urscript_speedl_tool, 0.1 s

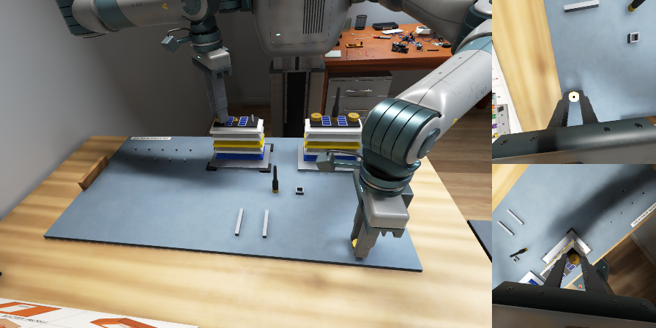R -99 325 600, 0 100 0, -49 0 87, 37. L 181 454 277, 0 100 0, 15 0 99, 23. Base. Camera 1344, -6 64 76, 100 9 0

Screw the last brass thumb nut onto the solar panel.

speedl(in_tool([0.157, 0.089, -0.044, 0.01, 0.00, -0.53]), a=5) # right
rq_move(182) # right
speedl(in_tool([0.008, 0.014, -0.132, 0.00, 0.01, -0.08]), a=5) # left
rq_move(225) # left
set_base([0.000, 0.000, 0.00])
